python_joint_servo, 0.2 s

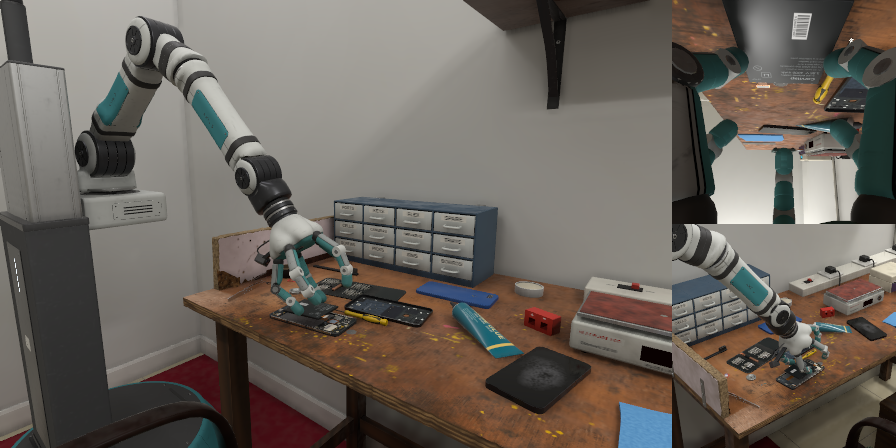R joints 83 43 95 9 5 -46, 150 -713 61, 9 -59 -81, 68 -56 48, 89, tips 0 -55 147, 53 -13 147, 30 41 147, -30 42 146, -49 -16 147. Torso joints 599. Camera -324 -1149 296, 75 64 -17, 65 -76 -1
arm.servo_j([1.450, 0.755, 1.658, 0.149, 0.094, -0.798])
arm.gripper.move(0.089)
arm.move_thumb(0.000, -0.055, 0.147)
arm.move_index(0.053, -0.013, 0.147)
arm.move_middle(0.030, 0.041, 0.147)
arm.move_ring(-0.030, 0.042, 0.146)
arm.move_little(-0.049, -0.016, 0.147)
torso.move(0.599)

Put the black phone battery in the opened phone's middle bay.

arm.servo_j([1.447, 0.750, 1.674, 0.157, 0.086, -0.804])
arm.gripper.move(0.087)
arm.move_thumb(0.000, -0.052, 0.146)
arm.move_index(0.049, -0.016, 0.147)
arm.move_ring(-0.030, 0.042, 0.147)
arm.move_little(-0.049, -0.016, 0.146)
